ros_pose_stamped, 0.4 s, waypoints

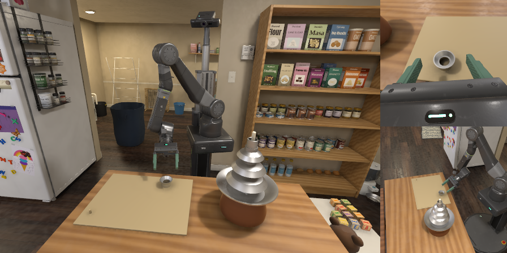R 397 -305 81, 86 -6 -50, -7 -100 -1, 90. Base. Camera 1148 -330 565, -92 16 -35, 16 99 3
pose: {position: {x: 0.3972, y: -0.3052, z: 0.0810}, orientation: {x: 0.865, y: -0.030, z: 0.500, w: 0.014}}
gripper: {position: 0.0900}
base: {forward: 0.0000, left: 0.0000, turn_left: 0.000}

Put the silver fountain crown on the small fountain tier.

pose: {position: {x: 0.4400, y: -0.3069, z: 0.0386}, orientation: {x: 0.864, y: -0.032, z: 0.502, w: 0.019}}
gripper: {position: 0.0820}
base: {forward: 0.0000, left: 0.0001, turn_left: 0.000}
